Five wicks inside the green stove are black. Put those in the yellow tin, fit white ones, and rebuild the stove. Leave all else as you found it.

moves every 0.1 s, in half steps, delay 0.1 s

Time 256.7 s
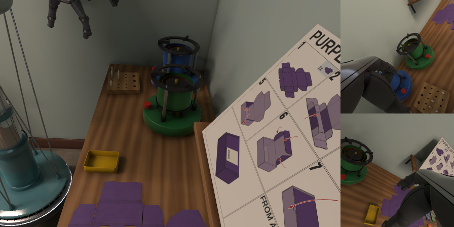C539 R436567418500600500595500467096t515488623i521606624m504606625e372520364 L436575521500600500406500533096t515512623i521394624m504394625e353554559

hold
B503497502
B510490508
B519481515
B528472521
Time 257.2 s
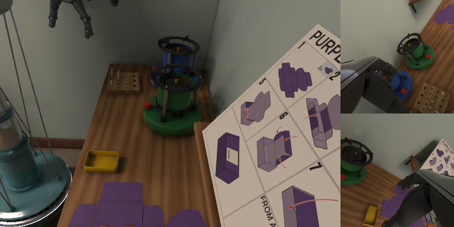C539 R438566417500600500595500469096t515488623i521606624m504606625e374520362 L436575520500600500405500531096t515512623i521394624m504394625e353554557

B536464526
B541460530
B543458532
B542458532
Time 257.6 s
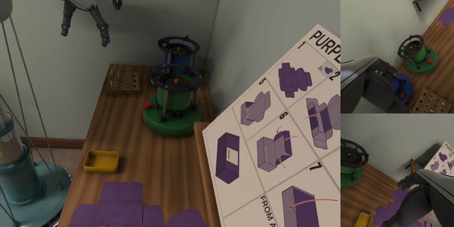C539 R452567405500600500597500477096t515488623i521606624m504606625e391520347 L441575507500600500403500523096t515512623i521394624m504394625e355554540

B539461530
B535466527
B528472522
B520480515
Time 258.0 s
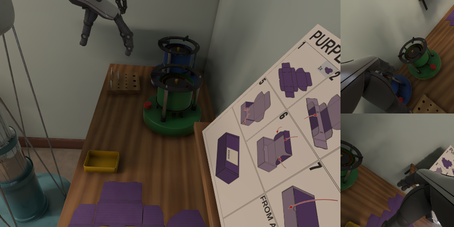C539 R467567395500600500599500486096t515488623i521606624m504606625e413519332 L447575496500600500401500514096t515512623i521394624m504394625e359554520

B510490508
hold
hold
hold
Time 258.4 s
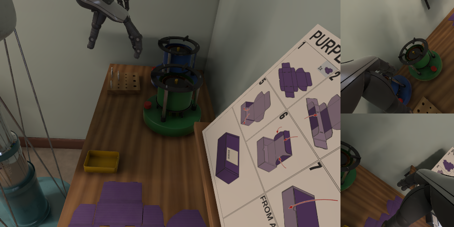C539 R471567394500600500599500488096t515488623i521606624m504606625e420520327 L449575494500600500401500512096t515512623i521394624m504394625e360554514

hold
hold
hold
hold
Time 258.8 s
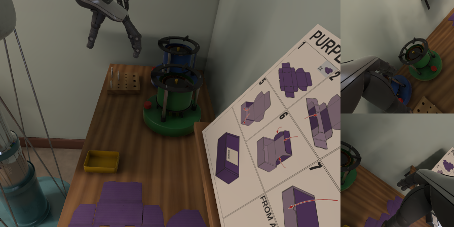C539 R471567394500600500599500488096t515488623i521606624m504606625e419520328 L449575494500600500401500512096t515512623i521394624m504394625e360554515

hold
hold
hold
Lm500501500
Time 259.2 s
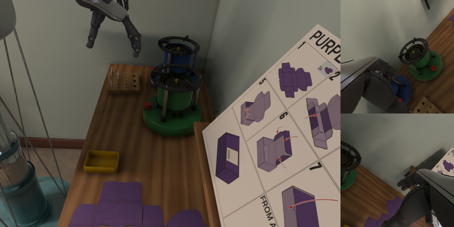C539 R470567394500600500599500488096t515488623i521606624m504606625e420520328 L449575494500600500401500512096t515512623i521394624m504394625e360554515

Li498500500m500515500
Li496500500m500547485
Li495500500m501555465
Lm502542453
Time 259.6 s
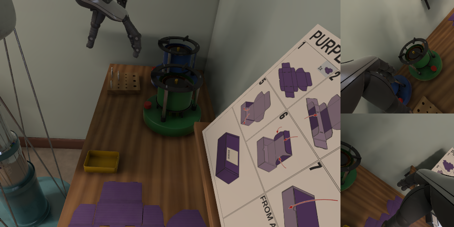C539 R470567394500600500599500488096t515488623i521606624m504606625e420520328 L449575494500600500401500512086t515512623i518395624m504428619e360554514

Li498500500m502518464
hold
hold
hold
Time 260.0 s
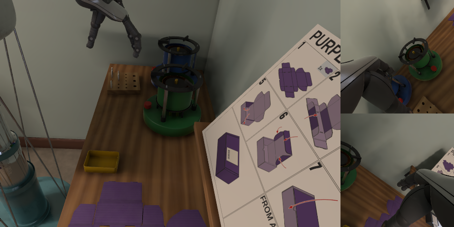C539 R470567394500600500599500488096t515488623i521606624m504606625e420520328 L449575494500600500401500512071t515512623i516395624m506457575e360554514

R500500485 L507502497t500495501i500505501
R500500462499500498500 L516506492t500489501i500511501
R501500431500500496500 L534512487500498500500t500487501i500511501
R501500407499500494500 L546518481500496500500t500490501i500509501
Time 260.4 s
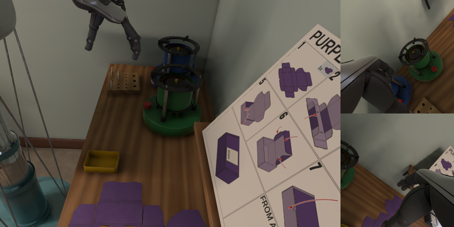C539 R470567389501600500599499488096t515488623i521606624m504606625e419519324 L451576493500600500401500512059t515504624i516403625m506457575e362554514

R499502393498500492500 L559524475500496500500t500486501i500515501m500500498
R499500388498500492500 L566526472500494500500t500498500i500502500m500499500
R499500388500500491500 L571526472500494500500t500494500i500505500m500500499
R499500388499500489500 L571526472501494497500t501473496i501525496m500500498
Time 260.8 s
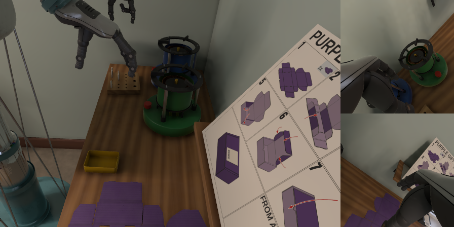C539 R470567369506600499599494488096t515488623i521606624m504606625e410517306 L462581489499600500400499509042t515493625i516415626m506457574e373557510

R499500388498500490500 L569528473501494497500t500497500i500504500m500500501
R499500388498500490500 L568528471500494500500t500508500i500491500m500500501
R499502388499500489500 L569526473500494500500
R499502388499500489500 L569526473499492498500
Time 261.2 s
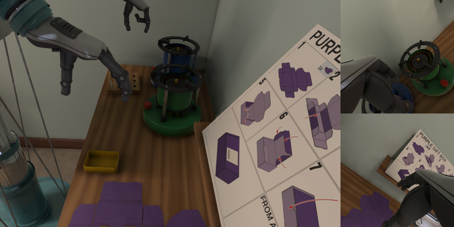C539 R471567342515599498598485488096t515488623i521606624m504606625e395514290 L479587482499600500400499504038t515490625i516416626m506456574e386559503

R499500388499500487500 L568528471499492498500
R499500388497500488500 L568528471499494498500
R499500388498500490500 L569526473502494499500
R500500390500502491500 L569526473502494499500
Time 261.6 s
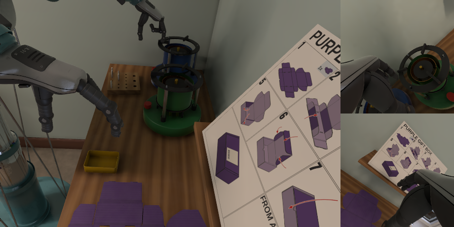C539 R470567322522597497597478489096t515488623i521606624m504606625e380511280 L491593477500600500400500500046t515495625i516412626m506456574e398558494

R501500392500502491500 L563524475
R499500397498500492500 L554522479499496498500
R499500421 L539516484
R499500450499500498500 L523508492
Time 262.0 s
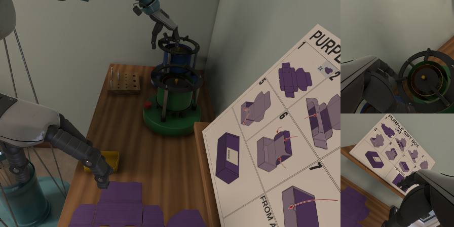C539 R471567296529596497595471489096t515488623i521606624m504606625e369507276 L506598471499600500400499496046t515495625i516412626m506456574e410554485

R501500478 L510504498
R501500493
L500500500
hold
hold
